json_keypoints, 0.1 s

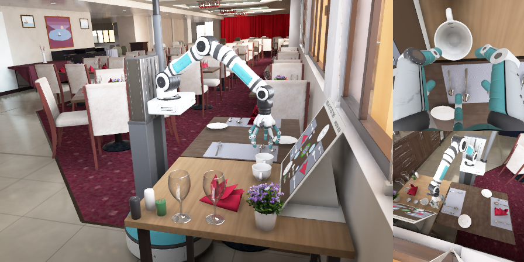R 650 -228 115, 0 1 -100, -55 84 1, 110, tips 0 -63 147, 60 -20 146, 37 51 147, -37 51 147, -60 -20 146. Base. Camera 759 -1760 659, -28 91 -30, 96 28 -4
{"arm": {"points": [650.6, -228.7, 234.7, 685.8, -282.5, 114.3, 614.8, -173.6, 115.1], "thumb": [0.0, -63.1, 146.8], "index": [59.7, -19.6, 146.4], "middle": [36.7, 50.6, 146.7], "ring": [-37.2, 51.3, 146.7], "little": [-60.0, -19.7, 146.5]}, "base": [0.0, 0.0, 0.000]}

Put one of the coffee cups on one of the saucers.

{"arm": {"points": [656.9, -271.0, 233.0, 691.6, -326.2, 113.1, 623.3, -215.5, 112.9], "thumb": [0.0, -62.8, 147.0], "index": [60.0, -19.8, 146.4], "middle": [37.1, 51.5, 146.7], "ring": [-37.7, 51.5, 146.2], "little": [-60.3, -19.9, 146.5]}}
